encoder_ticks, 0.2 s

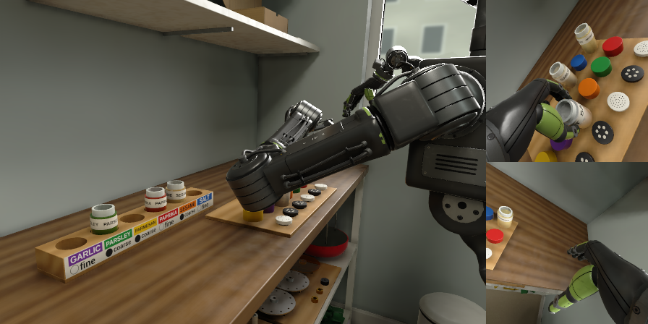R joints 87 78 -60 113 -101 85 -147, 453 -369 255, 0 -1 -100, 100 0 0, 96, tips 15 -12 123, 21 106 124, 4 106 125, -13 107 122, -28 104 102. L joints 56 30 -60 119 35 -93 56, 461 62 78, 0 0 -100, -97 24 0, 47, tips 15 -14 124, 24 -76 126, 6 -75 125, -10 -40 66, -21 -39 60. Torso joints 422. Base. Camera -132 811 333, 69 -69 -21, -70 -71 2
3038,2933,1363,3332,897,3011,378,96,15,-12,123,21,106,124,4,106,125,-13,107,122,-28,104,102,2683,2394,1362,3403,2451,995,2681,47,15,-14,124,24,-76,126,6,-75,125,-10,-40,66,-21,-39,60,422,0,0,2048

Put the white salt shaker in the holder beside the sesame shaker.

3038,2933,1363,3332,898,3010,378,96,15,-12,123,21,106,124,4,106,125,-13,107,122,-28,104,102,2699,2393,1376,3407,2471,978,2676,29,17,-38,120,23,-65,123,6,-63,122,-10,-40,63,-21,-39,57,422,0,0,2048
